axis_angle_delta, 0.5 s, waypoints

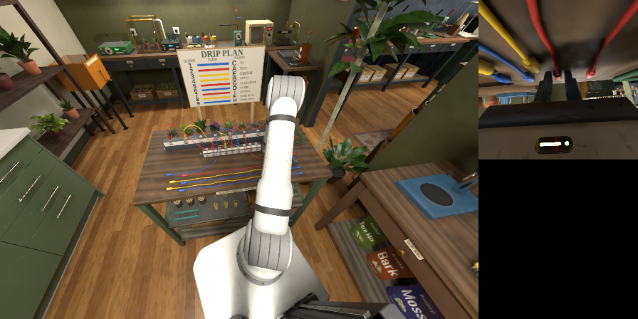R 394 -442 15, -22 -74 -64, 96 -29 0, 20. Base. Head -26 49. Camera -7 116 719, 59 -29 -75, -45 -90 0

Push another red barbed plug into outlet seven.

position: 0.0 0.0 0.1; rotation: 0.66 -0.73 -0.15 0.5; gripper: 0.0
base: 0.0 0.0 0.0
